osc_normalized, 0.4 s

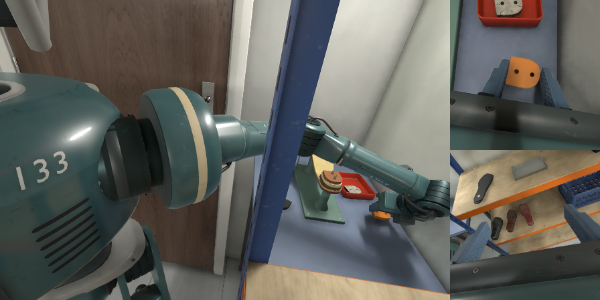R 301 -263 393, 61 66 -43, 72 -69 -5, 110. L 175 787 42, -45 44 -78, 71 70 -2, 46. Base. Camera 347 116 496, -73 46 -50, 49 87 7

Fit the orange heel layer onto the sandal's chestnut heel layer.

[0.000, 0.000, 0.000, 0.000, 0.000, 0.000, -1.00, -0.084, -0.154, 0.336, -0.004, -0.012, -0.372, 0.34, 0.000, 0.000, 0.000]
